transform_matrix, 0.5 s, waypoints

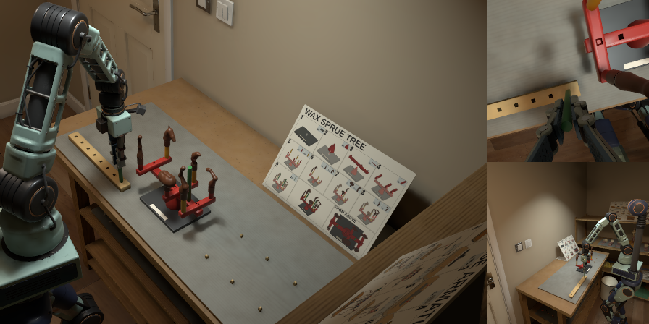R 341 276 120, 1 0 -100, 16 -99 1, 12. Base. Camera -68 -945 1164, 45 63 -63, 85 -53 8
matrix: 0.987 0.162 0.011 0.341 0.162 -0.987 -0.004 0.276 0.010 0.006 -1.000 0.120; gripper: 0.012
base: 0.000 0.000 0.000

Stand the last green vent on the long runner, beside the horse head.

matrix: 0.987 0.162 0.011 0.346 0.162 -0.987 -0.003 0.269 0.011 0.005 -1.000 0.309; gripper: 0.000
